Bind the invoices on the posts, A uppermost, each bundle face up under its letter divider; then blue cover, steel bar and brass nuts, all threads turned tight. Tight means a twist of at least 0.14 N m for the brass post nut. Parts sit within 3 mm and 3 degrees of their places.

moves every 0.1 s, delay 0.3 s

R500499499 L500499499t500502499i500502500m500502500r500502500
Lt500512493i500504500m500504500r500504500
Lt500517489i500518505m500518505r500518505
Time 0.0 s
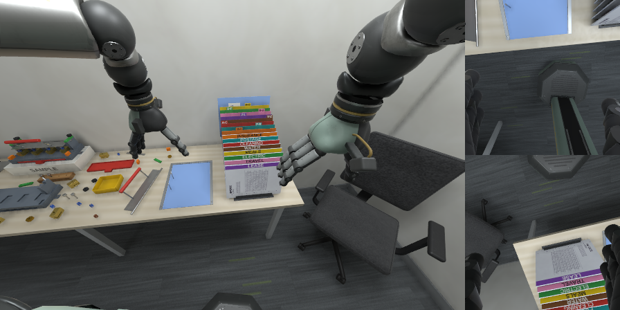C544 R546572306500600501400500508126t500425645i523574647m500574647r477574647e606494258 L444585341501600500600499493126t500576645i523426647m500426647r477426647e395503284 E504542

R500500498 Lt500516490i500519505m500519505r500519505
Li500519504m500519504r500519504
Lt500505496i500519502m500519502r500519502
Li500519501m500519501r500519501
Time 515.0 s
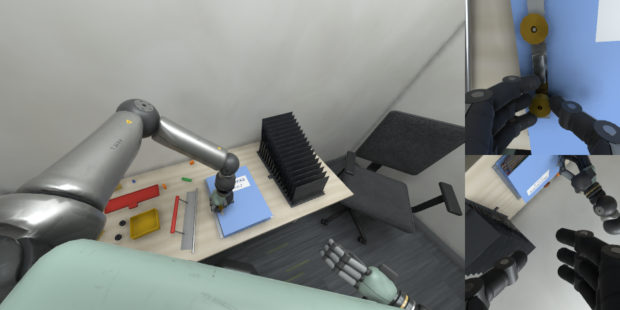C551 R576645272444526579429436471032t500474645i523523647m500524647r477524646e643555209 L486685321488599499598512517017t500516644i523488645m500481646r477488644e438568330 E510550

L500500497t500496499m500509497
Lt500499500m500503499
Lt500501500m500499500r500499500
Li500499500
Lt500501500i500498500r500498500
L499499498t500501500m500500499
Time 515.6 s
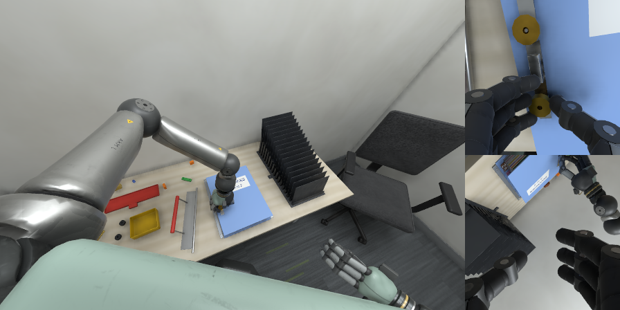C551 R576645272444526579429436471032t500474645i523523647m500524647r477524646e643555209 L486685321488599499598512513017t500516644i523488645m500481646r477488644e439568331 E510550

Lt500503499i500496500m500498499r500496500
Lt500508500i500492501m500494500r500492501
Lt500509500i500491501m500494500r500492501
Lt500506501i500493502m500497501r500493502
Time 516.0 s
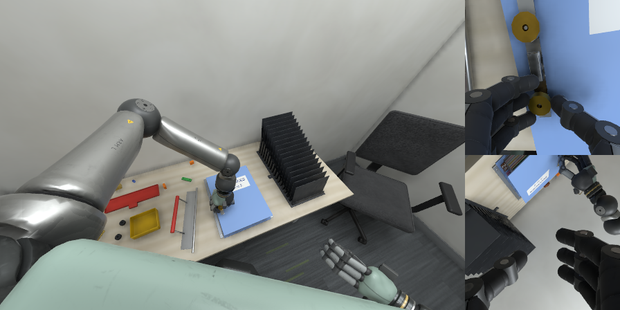C551 R576645272444526579429436471032t500474645i523523647m500524647r477524646e643555210 L486685321488599499598512513022t500518644i523487645m500479647r477486644e439568331 E510550

L499499500i500495501m500501500
L499496500r500497501
L499494500500497500500
L498494500500479500500
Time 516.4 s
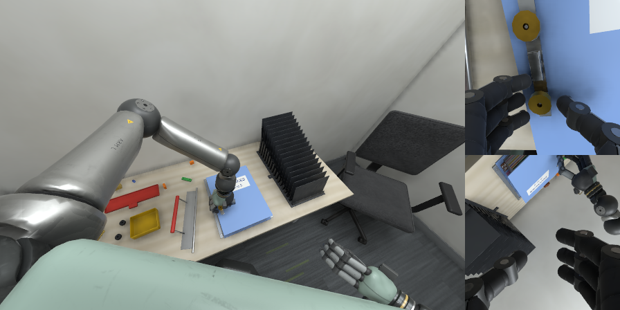C551 R576645272444526579429436471032t500474645i523523647m500524647r477524646e643555210 L486685321488599499598512514034t500525644i523479646m500473646r477479646e439568331 E510550

L498496500501460499500
L498498500501452499500
L498499500500451500500
L497500500500451500500
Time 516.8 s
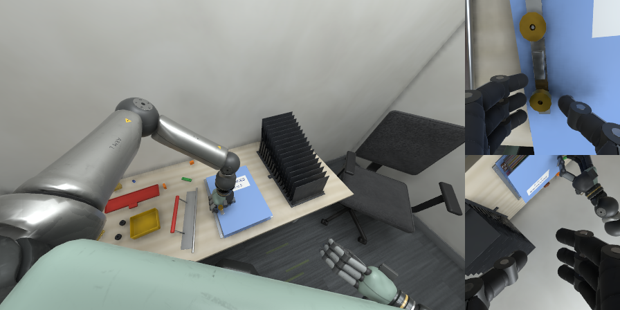C551 R576645272444526579429436471032t500474645i523523647m500524647r477524646e643555210 L486683321488599497596512527034t500526645i523476646m500475646r477476647e437567331 E510550

L497500500500451500500e483508496
L498500499501450500500
L498499499501451500500
L497500498500451500500
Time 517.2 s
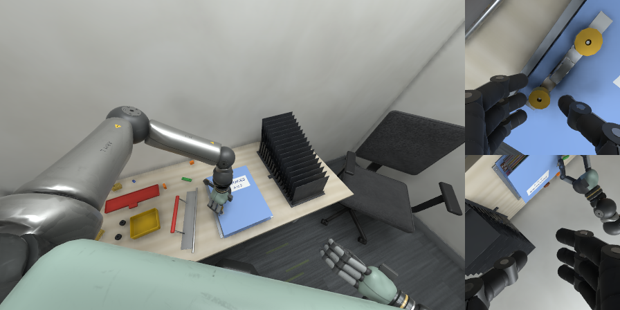C551 R576645272444526579429436471032t500474645i523523647m500524647r477524646e643555210 L486683321493599490553512584034t500527645i523476646m500475646r477476647e429573329 E510550

L497500498500450499500
L498500498501451499500
L498499498501451500500e483509492
L498499498500451500500
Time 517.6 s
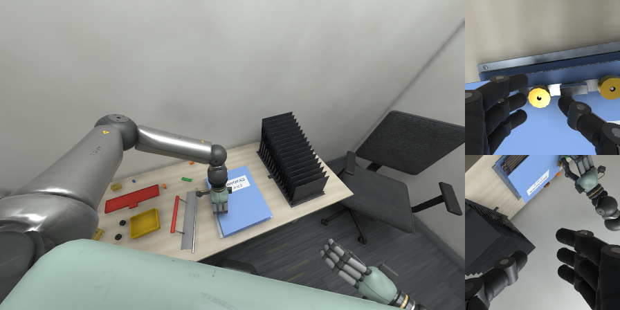C551 R576645272444526579429436471032t500474645i523523647m500524647r477524646e643555210 L485683321501599488480512597034t500527645i523476646m500475646r477476647e420577326 E510550

L499499497500450500500
L499500497500450500500
L499500498500451500500e492508494
L499500498501451500500
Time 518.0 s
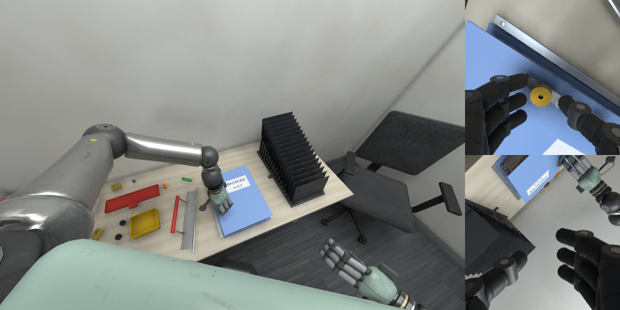C551 R576645272444526579429436471032t500474645i523523647m500524647r477524646e643555210 L485683321509599492419512558034t500527645i523476646m500475646r477476647e412582323 E510550

L500499497501451500500
L500499497500451499500
L501499498500454499500e504507499
L500500499501471500500
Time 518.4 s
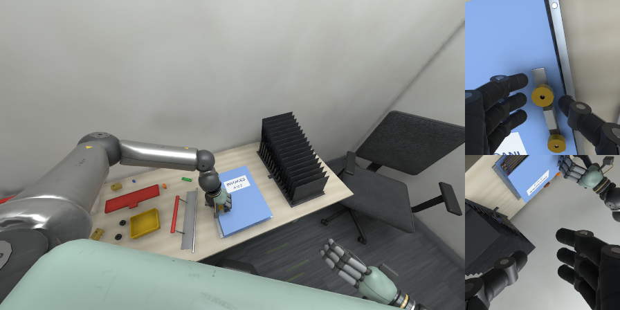C551 R576645272444526579429436471032t500474645i523523647m500524647r477524646e644555210 L485683320511599501402511486034t500527645i523476646m500475646r477476647e408587319 E510550

L499500500501490500500
hold
L499499499
L499500499499500501500t500498500i500501500m500501500r500502500
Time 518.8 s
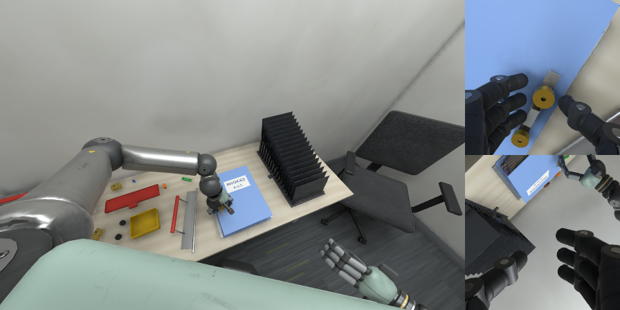C551 R576645272444526579429436471032t500474645i523523647m500524647r477524646e643555210 L485683320509599508427512432034t500527645i523476646m500475646r477476647e409590319 E510550

L500502499498500503500t500495500i500504500m500505500r500505500
L500504500497500504500t500492500i500508500m500508500e516495508
L499503500498500503500t500495500i500504500m500505500r500505500e512491508
L499500500499501501500t500495500i500504500m500505500r500505500e506493505
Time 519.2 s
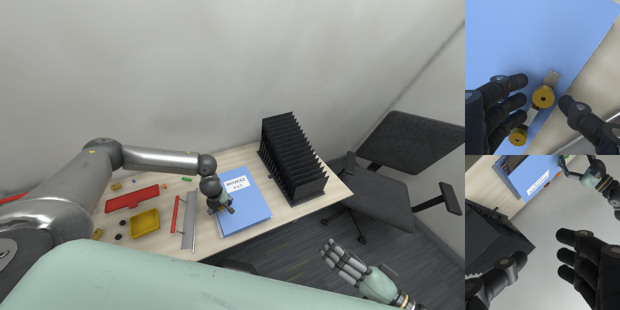C551 R576645272444526579429436471032t500474645i523523647m500524647r477524646e644555210 L485683320509599507429511431033t500526645i523476646m500475646r477476647e409590319 E510550

L499499499500503500500t500501500i500504500m500505500r500505500
L499499499500509500500t500496499i500501500m500502500r500501500
L498500499500527500500t500492497i500502499m500503498r500501499
L498500499500545500500t500490497i500502499m500504498r500501499
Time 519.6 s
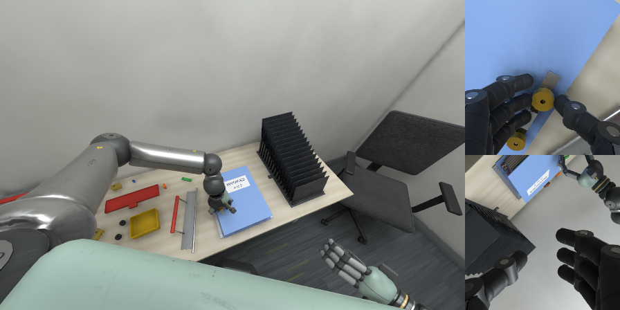C551 R576645272444526579429436471032t500474645i523523647m500524647r477524646e643555210 L485684320504600504428506431022t500521645i523482646m500481647r477482647e414587321 E510550

L499499500500553500500t500493497i500501499e502487505
L499499501500555500500t500494498i500501500m500506498
L500499500499555500500t500493498i500501500m500507498
L500499500499554500500r500502500
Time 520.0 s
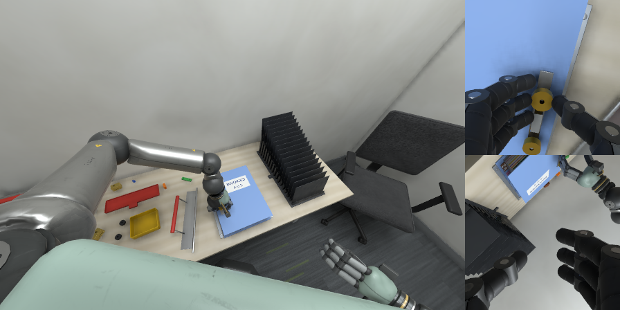C551 R576645272444526579429436471032t500474645i523523647m500524647r477524646e643555210 L485684320505600502407506464020t500519644i523484646m500481647r477485646e413586322 E510550

L500499500500555500500t500491497i500502499m500508497r500503499
L500500499500555500500i500502499
L500500499499554500500
L500499499499555500500m500509498
